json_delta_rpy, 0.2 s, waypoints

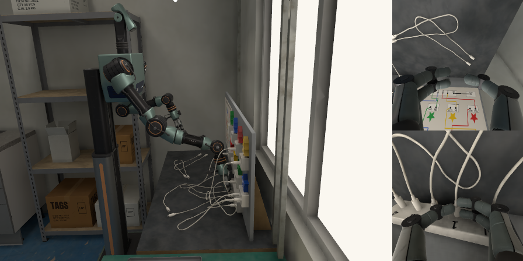R 589 -312 48, 22 -24 -95, 1 97 -24, 4, tips 0 -13 131, 12 7 132, -12 10 132. L 334 262 220, 37 0 -93, 1 100 0, 22, tips 0 20 129, 12 -19 131, -12 -19 130. Base. Camera 455 -1617 740, -1 96 -27, 100 0 -3

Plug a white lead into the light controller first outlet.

{"right": {"position": {"x": 9.0, "y": 0.4, "z": 3.2}, "rotation": {"roll": 0.0, "pitch": -0.8, "yaw": 0.2}, "grip": 0.00, "thumb": {"thumb_x": 0.0, "thumb_y": 21.5, "thumb_z": -16.5}, "index": {"index_x": 0.0, "index_y": -17.3, "index_z": -12.1}, "middle": {"middle_x": 0.0, "middle_y": -19.5, "middle_z": -12.5}}, "left": {"position": {"x": 0.7, "y": -0.1, "z": -0.2}, "rotation": {"roll": 0.1, "pitch": 0.1, "yaw": 0.0}, "thumb": {"thumb_x": 0.0, "thumb_y": 0.6, "thumb_z": 0.3}, "index": {"index_x": 0.0, "index_y": -0.2, "index_z": 0.2}, "middle": {"middle_x": 0.0, "middle_y": 0.1, "middle_z": 0.2}}, "base": {"forward": 0.3, "left": 0.0, "turn_left": 0.0}}
